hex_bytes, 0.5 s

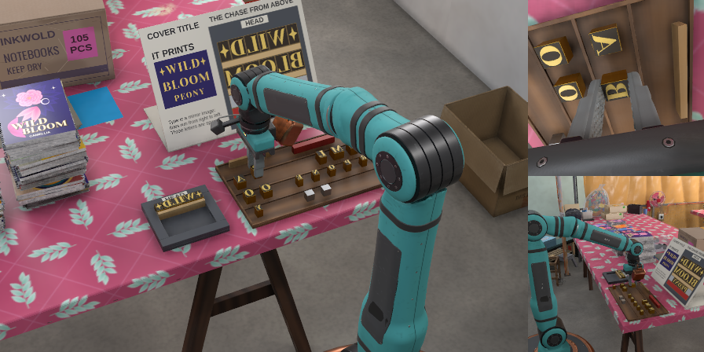R -27 1328 1524, 0 100 0, -41 0 91, 25. Camera 1378, 0 66 75, 100 1 0

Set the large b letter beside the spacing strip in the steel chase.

B806AC758800800800D1A
